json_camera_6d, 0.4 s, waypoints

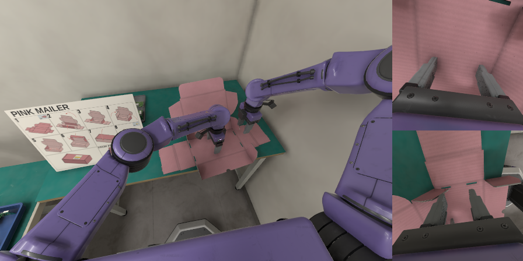R 229 -18 684, 0 61 79, 32 75 -58, 46. L 87 69 721, 0 62 78, -32 -74 59, 80. Base. Head -9 52. Camera 1423, 0 -62 -78
{"right": {"position": [0.229, -0.018, 0.684], "rotation": [0.947, -0.252, 0.199, 0.321, 0.747, -0.582], "gripper": 0.046}, "left": {"position": [0.087, 0.069, 0.721], "rotation": [-0.946, 0.255, -0.201, -0.325, -0.742, 0.586], "gripper": 0.080}, "base": [0.000, 0.000, 0.000], "head": [-0.160, 0.902]}

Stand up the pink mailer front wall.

{"right": {"position": [0.257, 0.041, 0.627], "rotation": [0.947, -0.251, 0.200, 0.321, 0.743, -0.587], "gripper": 0.000}, "left": {"position": [0.087, 0.074, 0.727], "rotation": [-0.946, 0.253, -0.204, -0.325, -0.742, 0.586], "gripper": 0.080}, "base": [0.000, 0.000, 0.000], "head": [-0.160, 0.902]}
